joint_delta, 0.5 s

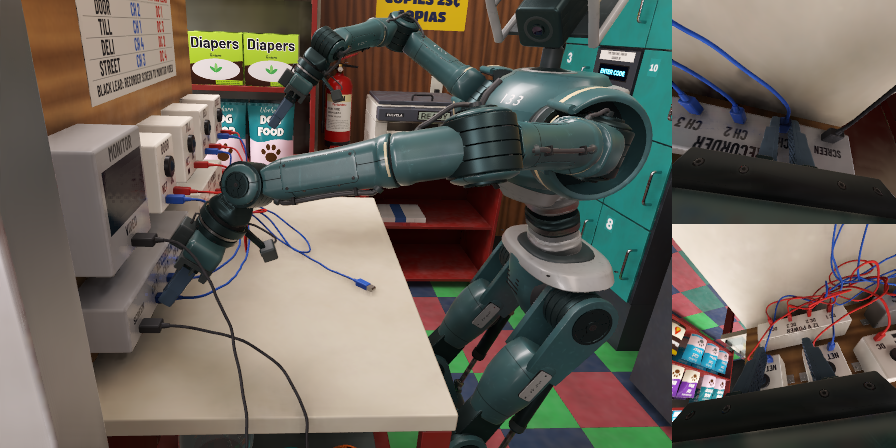R joints 130 38 -120 100 -91 63 -118, 572 -186 248, 57 -1 -82, 2 100 1, 50. L joints 100 38 -119 63 -89 41 -150, 702 318 85, 58 -1 -81, 1 100 -1, 14. Torso joints 400. Base. Camera 516 938 456, -8 -92 -38, -100 7 4

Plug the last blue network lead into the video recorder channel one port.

L500501498505495497506515
